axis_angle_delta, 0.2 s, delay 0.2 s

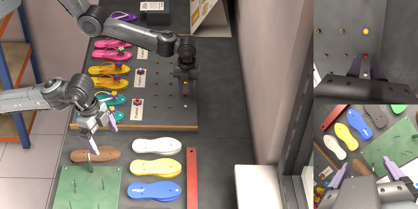R 545 -88 1005, 24 8 -97, 1 -100 -8, 94. L 581 405 846, 0 0 -100, 95 31 0, 27. Base. Camera 1195 -847 2080, -37 62 -69, 87 50 -1

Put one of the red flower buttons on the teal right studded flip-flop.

right position: 0.0 0.0 0.0
left position: 0.0 0.1 -1.9; rotation: 0.37 -0.92 0.12 0.1
base: 0.0 0.0 0.0
